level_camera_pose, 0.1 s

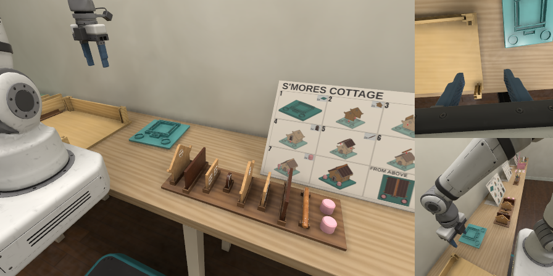R -393 148 767, 0 100 0, 92 0 -40, 62. Camera 448, -1 52 85, 100 1 0
R402537442500600500592500460062

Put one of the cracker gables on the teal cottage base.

R414540436500600500592500460022
